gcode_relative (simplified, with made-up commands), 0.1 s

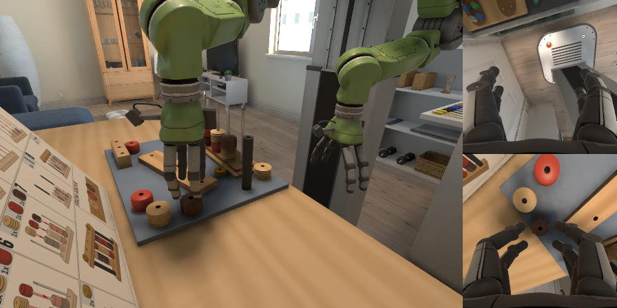R 533 164 858, 0 0 -100, -51 -86 0, 45, tips 18 -30 147, 18 30 147, -18 30 147, -18 -30 147. L 142 197 779, 0 0 -100, -26 -97 0, 126, tips 18 74 147, 18 -74 147, -18 -74 147, -18 74 147. Base. Camera 665 528 1095, -47 -77 -43, -85 52 0

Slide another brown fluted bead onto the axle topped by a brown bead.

T1 G91 G1 X-0.1 Y0.1 Z-7.1 A0.0 B0.0 C0.0 S34.9
T1 M100 (thumb) 0.0 5.0 0.0
T1 M100 (index) 0.0 -6.0 0.0
T1 M100 (middle) 0.0 -5.0 0.0
T1 M100 (ring) 0.0 6.0 0.0
